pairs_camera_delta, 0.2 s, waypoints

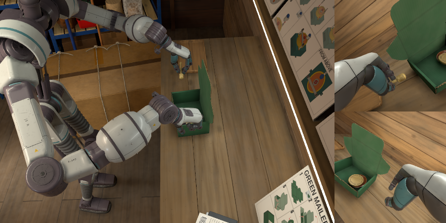R 87 74 1414, 0 57 82, 95 -25 18, 13, tips 21 35 153, 23 82 155, 9 54 93. L 75 -219 1777, 6 69 72, -100 8 1, 6, tips 22 -43 153, 34 -68 155, 9 -70 155. Base. Camera 1278, -5 -68 -73

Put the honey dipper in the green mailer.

R: position x=+0 y=+1 z=+0 rotation rx=-0.2 ry=+0.1 rz=-0.2 grip=+1 thumb thumb_x=+0 thumb_y=-1 thumb_z=+0 index index_x=+0 index_y=+0 index_z=+0 middle middle_x=+0 middle_y=+1 middle_z=-1 | L: position x=+1 y=+37 z=-42 rotation rx=+0.3 ry=+0.9 rz=+1.5 grip=-6 thumb thumb_x=+1 thumb_y=-10 thumb_z=-3 index index_x=-1 index_y=+5 index_z=-2 middle middle_x=+0 middle_y=+3 middle_z=-2 | base forward=-1 left=+0 turn_left=+0.0
